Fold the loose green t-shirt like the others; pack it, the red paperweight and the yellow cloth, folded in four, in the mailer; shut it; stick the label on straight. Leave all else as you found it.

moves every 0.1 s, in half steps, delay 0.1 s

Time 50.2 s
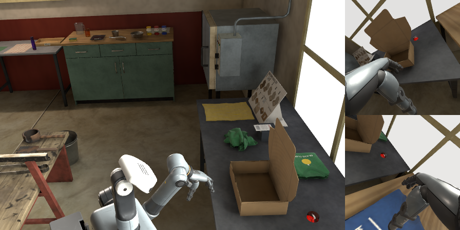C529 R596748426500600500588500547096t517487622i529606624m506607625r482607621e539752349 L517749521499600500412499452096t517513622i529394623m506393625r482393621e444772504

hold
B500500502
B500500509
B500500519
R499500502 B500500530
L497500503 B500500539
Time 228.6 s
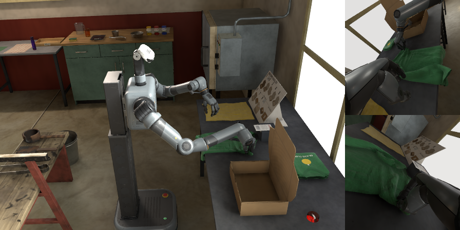C529 R602793664506599511547487588000t516533624i524548624m506550625r487547621e504751616 L551765736500600500429500570037t517480624i526427625m506427624r485427621e468752802

R503470528487494499500
R502474534485492500500
R501480538482490501500
R503482538480490500500
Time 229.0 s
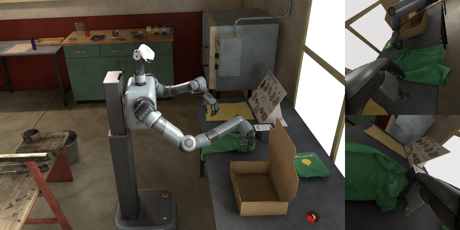C529 R603787670505600502542496590000t516533624i524548624m506550625r487547621e507748618 L551765736500600500429500570037t517480624i526427625m506427624r485427621e468752802

R503484538479490497500
R502486540477490497500
R501492542477492497500
R501498542478494495500
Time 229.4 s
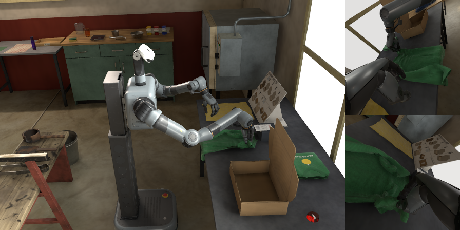C529 R603784678508599486536510593000t516533624i524548624m506550625r487547621e512743624 L551765736500600500429500570037t517480624i526427625m506427624r485427621e468752802

R500506544478494495500
R501508542479494493500
R499510541479494493500
R499514541479496493500
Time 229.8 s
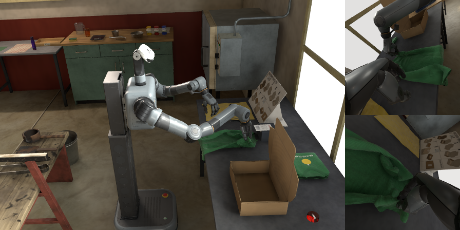C529 R604785687514594469532525591000t516533624i524548624m506549625r487547621e515740634 L551765736500600500429500570037t517480624i526427625m506427624r485427621e468752802

R501520538479498493500
R501526533484498493500
R502528529487500494500
R501524522489500495500
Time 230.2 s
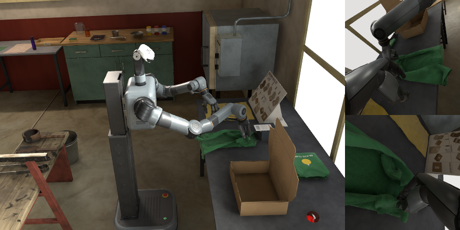C529 R604790694519589458533535588000t516533624i524548624m506549625r487547621e516738642 L551765736500600500429500570037t517480624i526427625m506427624r485427621e468752802

R500516515491500496500
R499510508
hold
hold
